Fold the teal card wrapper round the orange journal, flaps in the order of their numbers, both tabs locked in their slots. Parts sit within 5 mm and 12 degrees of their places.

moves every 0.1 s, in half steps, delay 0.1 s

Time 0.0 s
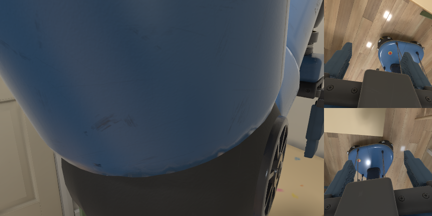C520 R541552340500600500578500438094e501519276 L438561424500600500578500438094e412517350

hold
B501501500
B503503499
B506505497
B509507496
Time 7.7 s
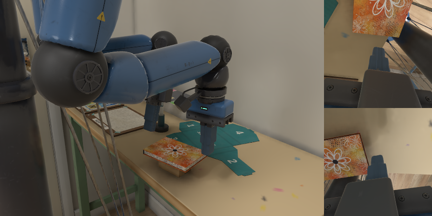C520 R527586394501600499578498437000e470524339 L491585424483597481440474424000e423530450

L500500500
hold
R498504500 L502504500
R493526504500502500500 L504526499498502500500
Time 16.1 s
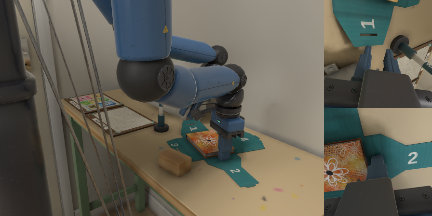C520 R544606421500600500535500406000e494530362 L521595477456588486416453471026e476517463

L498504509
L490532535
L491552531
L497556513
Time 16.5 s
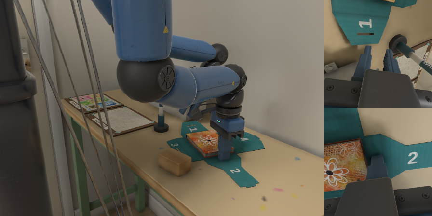C520 R544606421500600500535500406000e494531362 L521596479455588485416453472026e476517464

L501536504
hold
hold
hold
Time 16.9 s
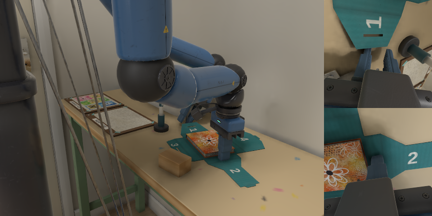C520 R544606421500600500535500406000e494530362 L520603480455588485416453472026e480514466

L503498495
L504494489
L504488489
L504484491
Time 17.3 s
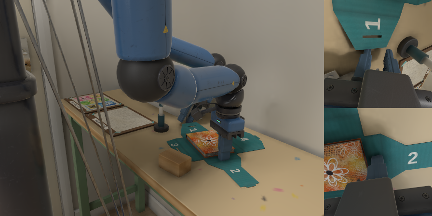C520 R544606421500600500535500406000e494530362 L520603480455588485416453472026e479514465

L505480488
L505478488
L507480484
L508482480
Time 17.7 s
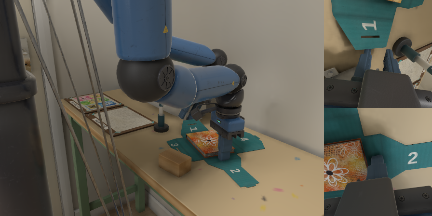C520 R544606421500600500535500406000e494530362 L521598477456588485416453472026e476516464

L505482470
L501484459499502502500
L497490453497504503500
L498498455494506501500
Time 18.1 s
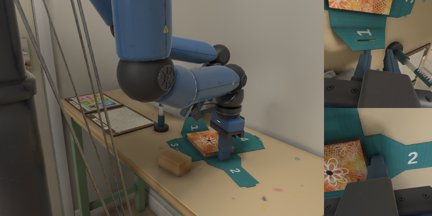C520 R544606421500600500535500406000e494530362 L521594471455588485416453472026e474518460

L498518476494508501500
L501536498496506501500
L506540509498500500500
L509538512500496502500
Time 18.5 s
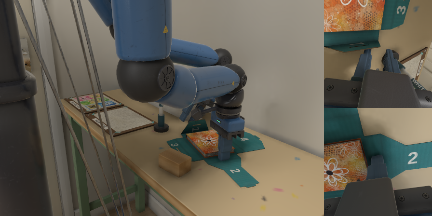C520 R544606421500600500535500406000e494530362 L521597465454587485416451478026e475518459

L511528512503492503500
L512516507505492503500
L509506502
L507496496
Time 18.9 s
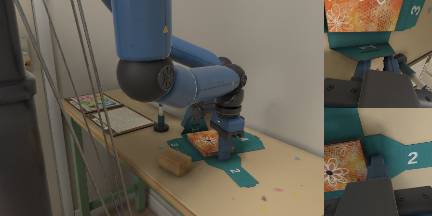C520 R544606421500600500535500406000e494530362 L522603467452586484418450473026e483512461

L505492495
L504488493
L506488490
L505490488
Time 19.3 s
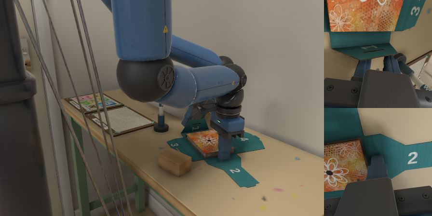C520 R544606421500600500535500406000e494530362 L523602467452587485418450472026e482513461

L507492488
L507494486498498500500
L507498484500492502500
L506500480505486503500
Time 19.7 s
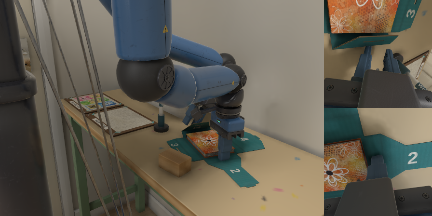C520 R544606421500600500535500406000e494530362 L523599465452586485418450472026e481514460

L505500478511478504500
L505504478515470505500
L504506481518466506500
L501510485518466506500
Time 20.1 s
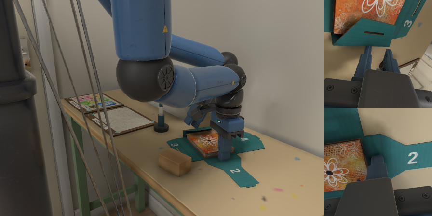C520 R544606421500600500535500406000e494530362 L524598462452586484426451455025e481514458

L500512490516468507500
L498514492514470505500
L499524496507486503500
L498534499500502500500
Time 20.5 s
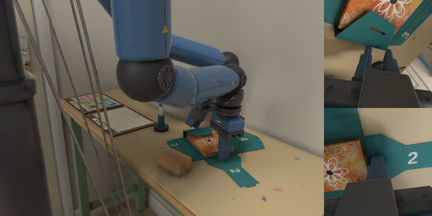C520 R544606421500600500535500406000e494530362 L524598460453587484441455433025e481515457

L498538499
L498542499498502500500
R505504503499500502500 L505502503500500500500
L507504503500500500500
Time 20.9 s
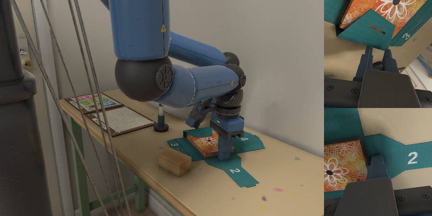C520 R544606421501600500535500406000e494530362 L525598460452586484441455433022e484512458

L509508502500500500497
hold
hold
R502510501 L501502504493514496500
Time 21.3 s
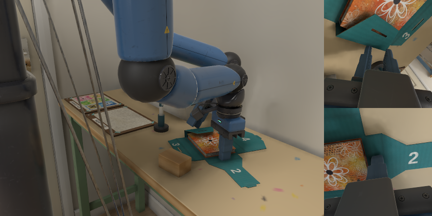C520 R545606421500600500534499406000e494531362 L526598461452586484441455433023e483513458

R502514501 L502500510486528493500
R502516501 L500500516484532493500
L495504522482532494500
L491510525482534494500
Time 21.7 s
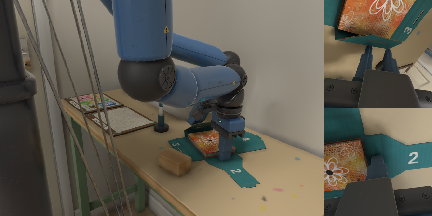C520 R545606421500600500534500406000e494530363 L526597462453587485429452448023e482514458

L491514523482532494500
L494520518487522497500
L497524513493514497500
L502516508
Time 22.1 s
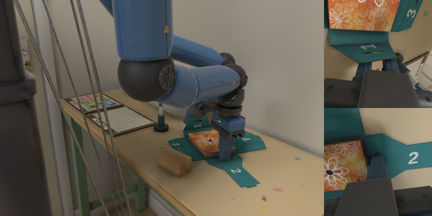C520 R545606421500600499534499406000e494530363 L523600467453587484418450471023e482513461

R502516501502500500500
L502502501
hold
hold
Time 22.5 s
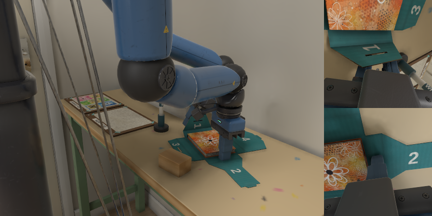C520 R545606421500600500534500406000e494530362 L523602468453587485417451473023e483513461

hold
L504504501
hold
hold
hold
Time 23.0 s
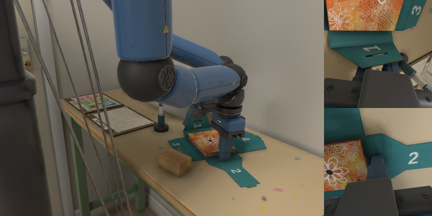C520 R545606421500600500534500406000e494530362 L523602468453587485417451473023e483512461

L504500493499500502503
L507498486
L509496488
L508494490
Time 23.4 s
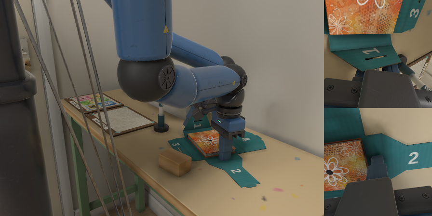C520 R545606421500600500534500406000e494530362 L524602466452587484418450474023e485511461

L507494488502494501500
L505494486507486503500
L505496485514476505500
L505498485516470507500
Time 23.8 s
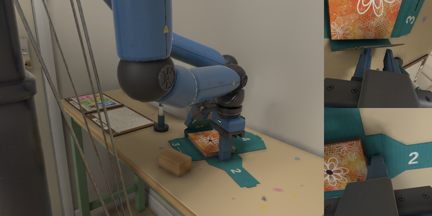C520 R545606421500600500534500406000e494530362 L525600463452587484419450468026e484512459

L503500487516468507500
L502502491518466506500
L503502493518466506500
L503504495516472507500
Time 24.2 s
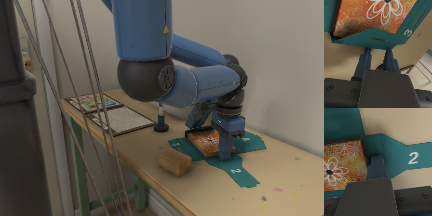C520 R545606421500600500534500406000e494530362 L525600460452587484432453443026e483513458

L504510499507488503500
L503514503498502500500
L501516504496506499500
L501518504
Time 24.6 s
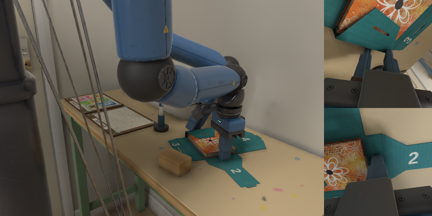C520 R545606421500600500534500406000e494530362 L525601459452586484440455434027e485512458

hold
L500516502502500500500
hold
hold
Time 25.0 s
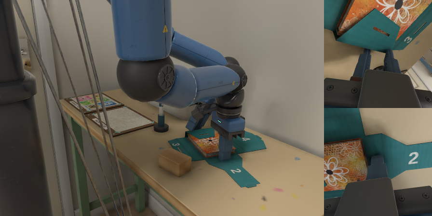C520 R545606421501600500534500406000e494530363 L525601459452586483440454435028e487510458

R502504501
R503492495500500500521
R512492471
R521496442502502501540
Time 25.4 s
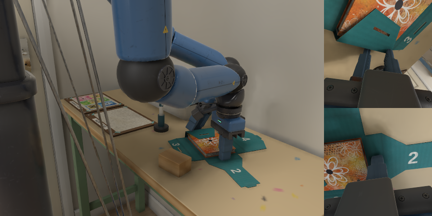C520 R545605421500600500534500406000e494531362 L525601459451586483440453435028e487510458

R524500429502504501540
R526502426502504501534
R526502428502502500500
R525504430502502500500
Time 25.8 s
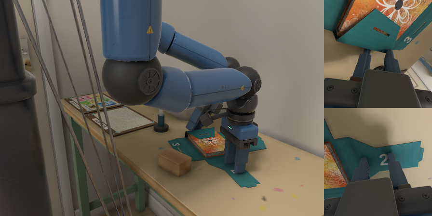C520 R549605406499600502532502405045e488530358 L525601459451586483440453435028e487510458

R519504442
R515502459500502502500
R509502479
R505502495500502500500
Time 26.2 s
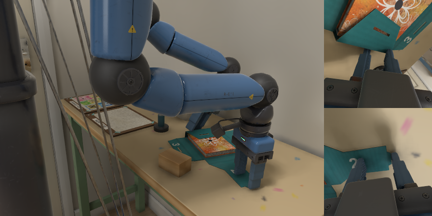C520 R553605393499600504531504405050e484530357 L525601459451586483440453435028e487510458

hold
hold
hold
hold
R505502505
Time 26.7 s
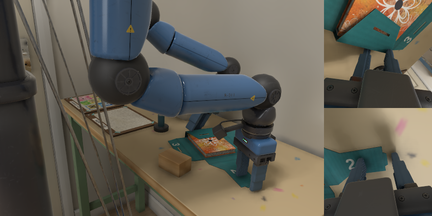C520 R553605392499600504530504405050e483530357 L525601459451586483440453435028e487510458

hold
hold
hold
R499508506
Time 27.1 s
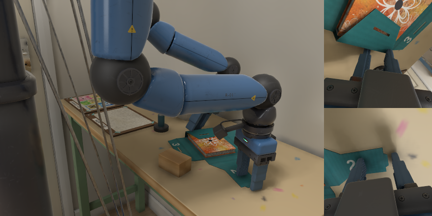C520 R554605393499600504530504405050e484530357 L525601459451586483440453435028e487510458

R496512511
R498508511
R497506513502500501500
R497504513
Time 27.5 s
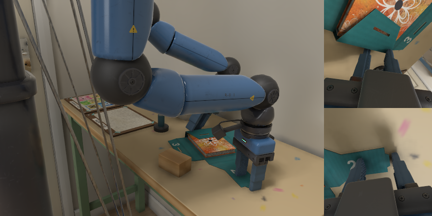C520 R553606394500600503530503405051e484530357 L525601459451586483440453435028e487510458

R500500508
R501492506
R501482506
R500470508
